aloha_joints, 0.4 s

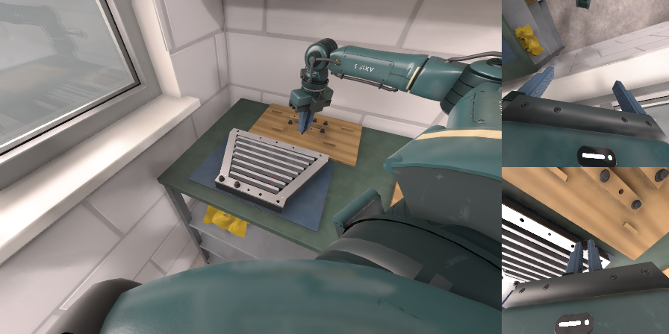R joints 96 80 -98 93 -90 87 28, 424 -485 104, 1 -1 -100, -26 -96 1, 10. L joints 134 48 -108 105 122 -98 55, 398 213 311, 0 0 -100, 0 100 0, 110. Torso joints 394. Base. Head -35 47. Camera 94 -46 471, 56 -39 -73, -57 -82 0
[2.334, 0.835, -1.879, 1.836, 2.122, -1.708, 0.960, 1.00, 1.669, 1.391, -1.705, 1.618, -1.568, 1.525, 0.495, 0.09, 0.394, 0.000, 0.000, 0.000, -0.612, 0.820]

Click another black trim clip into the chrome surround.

[2.334, 0.835, -1.879, 1.836, 2.122, -1.708, 0.961, 1.00, 1.642, 1.406, -1.674, 1.959, -1.579, 1.536, 0.820, 0.00, 0.394, 0.000, 0.000, 0.000, -0.611, 0.820]
